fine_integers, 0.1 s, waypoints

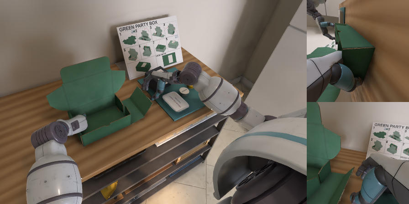R 679 -59 932, 11 45 -89, 99 -2 11, 56, tips 22 20 153, 30 96 154, 6 96 154. L 716 341 893, 78 9 -62, -4 99 9, 3, tips 27 -58 151, 30 -81 153, 6 -81 154. Base. Camera 64 425 1650, 54 -46 -71, -57 -82 9
67899,-5925,93174,-20022,-20046,-5883,5565,2158,2008,15299,2982,9592,15448,577,9632,15446,71631,34142,89303,41,22436,1265,313,2717,-5761,15127,2983,-8130,15311,583,-8097,15382,0,0,0

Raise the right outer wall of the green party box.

67956,-5703,90296,-20702,-19345,-6168,5543,2166,2045,15306,2976,9558,15455,583,9555,15443,71752,34129,88006,48,22095,1361,43,2690,-8612,13604,2973,-6582,14860,690,-7114,14974,-42,4,-3
